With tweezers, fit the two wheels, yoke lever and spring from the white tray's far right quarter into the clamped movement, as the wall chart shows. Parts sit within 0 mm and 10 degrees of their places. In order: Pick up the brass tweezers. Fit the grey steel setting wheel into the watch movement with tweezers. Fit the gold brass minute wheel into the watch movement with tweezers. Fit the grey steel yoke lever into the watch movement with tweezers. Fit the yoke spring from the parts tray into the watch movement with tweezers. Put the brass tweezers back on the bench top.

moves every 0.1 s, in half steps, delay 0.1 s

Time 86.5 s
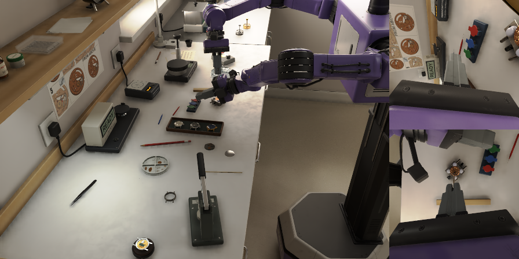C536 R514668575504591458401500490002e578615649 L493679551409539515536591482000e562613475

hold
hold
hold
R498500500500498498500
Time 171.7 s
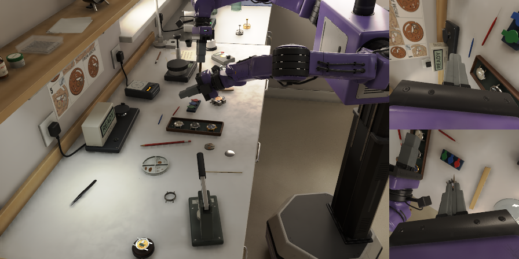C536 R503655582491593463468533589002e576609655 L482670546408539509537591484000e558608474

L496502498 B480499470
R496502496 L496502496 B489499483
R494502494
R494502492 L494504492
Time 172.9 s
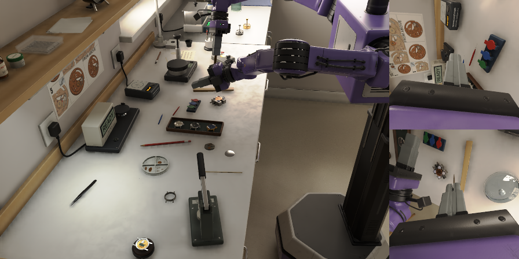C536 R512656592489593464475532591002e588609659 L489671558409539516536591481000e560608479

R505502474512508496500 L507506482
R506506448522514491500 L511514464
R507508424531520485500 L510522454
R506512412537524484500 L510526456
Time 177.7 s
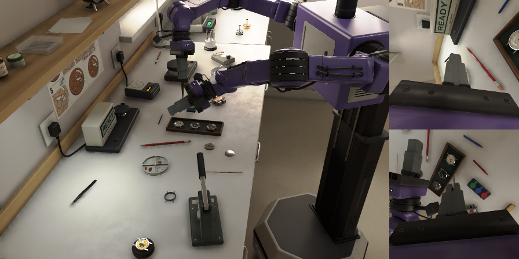C536 R480656543500593463450532580002e530609632 L470668508411538475538592506000e553606458

hold
B501500502
B507500511
B519500528
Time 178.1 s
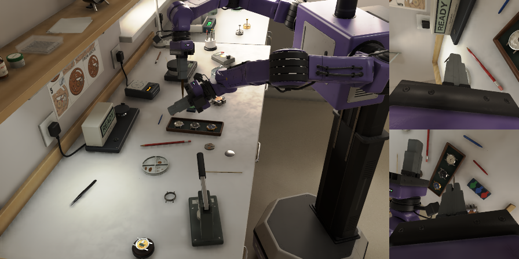C536 R481656543500593463450532580002e528609631 L470668508411538475538592506000e553606457

R496502494 L496504494 B531501546
R492506490 B539502558
L494508488 B542502564
R500502494 B542502563
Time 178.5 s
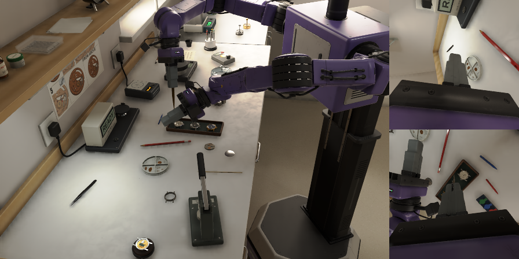C536 R469656519505593463439532572002e501609610 L463668483415538463537592512000e554606442

B537502556
B528501543
R504496504 L504496504 B516500524
hold
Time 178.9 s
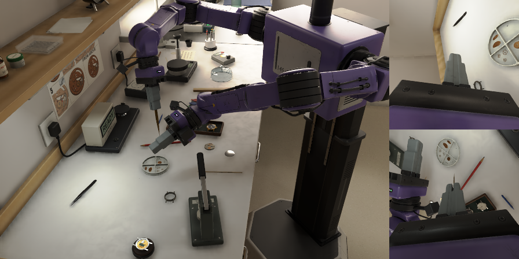C536 R460656491510593465429532563002e482609590 L460669454422539451535592517000e555605430

R504494510 L502494510
hold
hold
R498502496
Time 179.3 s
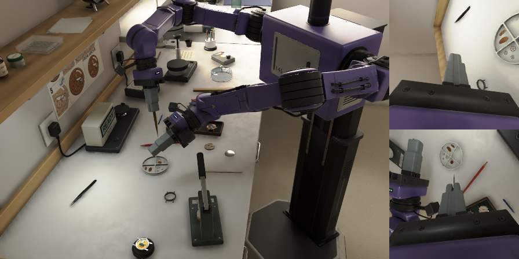C536 R461655492510593464429532562002e482609590 L461668455422538451534592517000e555605430

hold
hold
hold
L492506512510504506500
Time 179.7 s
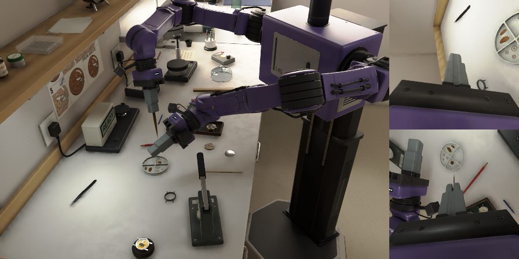C536 R461656491510593465429532562002e482609590 L460668454422538450534592517000e555606430

L483514519522510511500
L475522525531514517500
L473522529535516519500
L473522533535516521500
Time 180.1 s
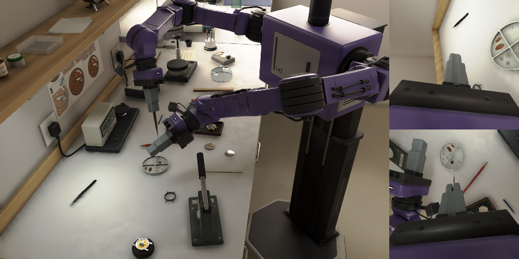C536 R461656491510593464429532562002e482609590 L458670457418539458530592525000e556610427

L473520533535516521500
L481516525527512515500
hold
hold
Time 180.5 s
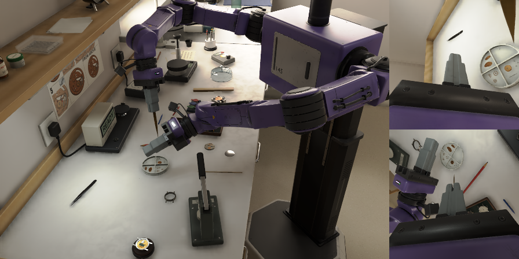C536 R461656491510593464429532562002e482609590 L454673462412537471524589539000e557617425

hold
hold
hold
B500500496
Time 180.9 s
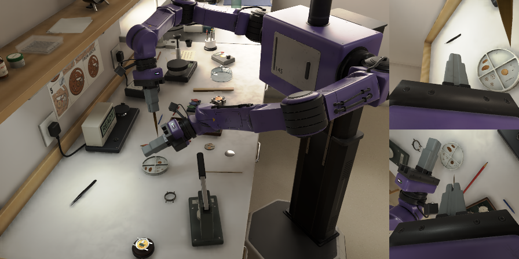C536 R461656491510593464429532562002e482609590 L454674462411536472524589540000e557617425

B499500486
B497500471
R500498504 L498498504 B495500456
R500498508 B494500442
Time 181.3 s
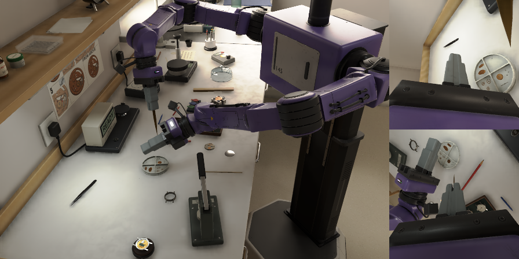C536 R459656498509593464432532566002e487609598 L451674469410536477526588539000e551617428

L500498508 B493500432
L500500504500502500500 B492501426
L500500502 B492501424
B492501425
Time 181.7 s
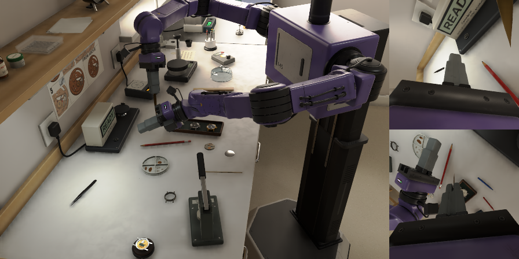C536 R458656528501593463446532578002e506609621 L445674502407536495533589533000e534617441

B493501429
B493500437
B495500448
B496500461
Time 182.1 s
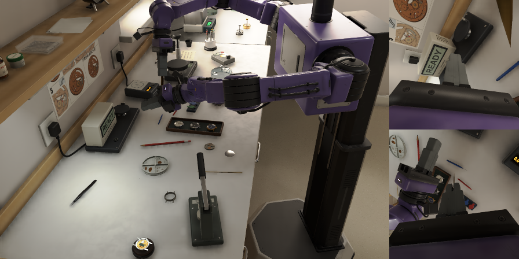C536 R464656556494593463462532587002e527609638 L445674533408536514539589526000e521617456

L500500496 B497500476
R498500496 L500500494
R500500494 L500500492500498500500
L500500494
